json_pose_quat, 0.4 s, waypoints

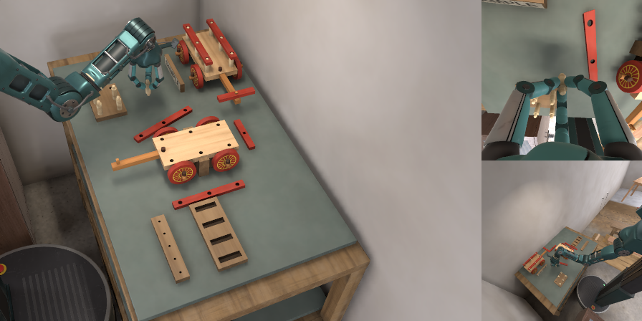R 515 240 928, 0 0 -100, -40 -92 0, 10, tips 0 -12 152, 12 7 152, -12 7 153. Base. Camera 235 -985 2040, 29 58 -76, 92 -37 7
{"arm": {"position": [0.515, 0.240, 0.928], "rotation": [0.000, 0.979, -0.202, 0.000], "gripper": 0.010, "thumb": [0.000, -0.012, 0.152], "index": [0.012, 0.007, 0.152], "middle": [-0.012, 0.007, 0.153]}, "base": [0.000, 0.000, 0.000]}

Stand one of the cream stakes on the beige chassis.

{"arm": {"position": [0.606, 0.126, 0.953], "rotation": [0.000, 0.945, -0.327, -0.001], "gripper": 0.000, "thumb": [0.000, -0.002, 0.147], "index": [-0.001, -0.001, 0.144], "middle": [0.002, -0.001, 0.144]}}
